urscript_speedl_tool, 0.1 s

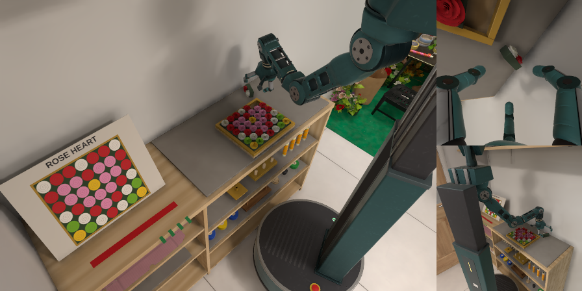R 185 868 1151, -21 83 51, -58 -53 62, 95, tips 0 -56 152, 48 28 153, -48 28 152. Base. Camera 1731, 0 76 65, 100 0 0

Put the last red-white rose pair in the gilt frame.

speedl(in_tool([0.019, 0.002, 0.006, 0.24, 0.23, -1.46]), a=5)
rq_move(90)
set_thumb([0.000, 0.000, 0.000])
set_index([0.000, 0.000, 0.000])
set_middle([0.000, 0.000, 0.000])
set_base([0.000, 0.000, 0.00])
